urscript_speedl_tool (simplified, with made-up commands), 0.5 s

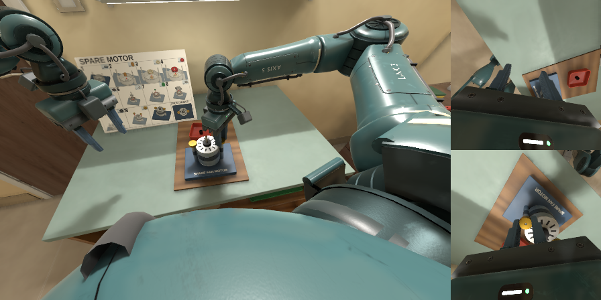R -14 354 343, 0 100 1, -50 1 -86, 23. L -292 270 271, 0 100 0, 43 0 90, 59. Base. Head -29 50. Camera 481, 0 76 64, 100 0 0

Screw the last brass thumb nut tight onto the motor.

right: speedl(in_tool([0.000, 0.000, 0.000, 0.00, 0.00, 0.01]), a=5)
right: rq_move(176)
left: speedl(in_tool([0.000, 0.000, 0.000, 0.00, 0.00, 0.00]), a=5)
left: rq_move(118)
set_base([0.000, 0.000, 0.000])
set_head([0.00, 0.00])
